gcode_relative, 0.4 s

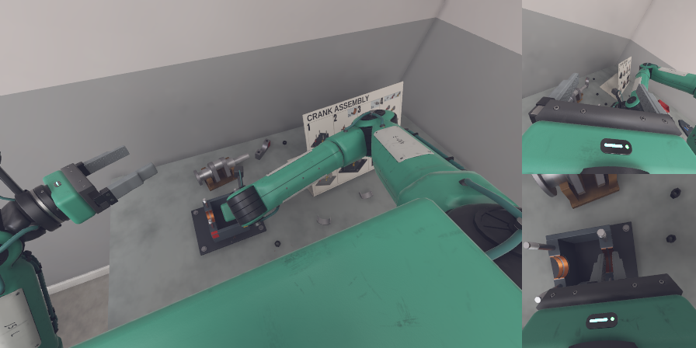R 437 -83 72, 46 -1 -89, 0 -100 1, 14. L 444 98 378, 47 -88 -12, -83 -48 27, 110. Base. Head -22 54. Camera 122 -27 684, 54 -22 -81, -37 -93 0

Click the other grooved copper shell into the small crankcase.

T1 G91 G1 X-0.2 Y0.0 Z-9.4
T2 G91 G1 X-0.4 Y0.1 Z0.2
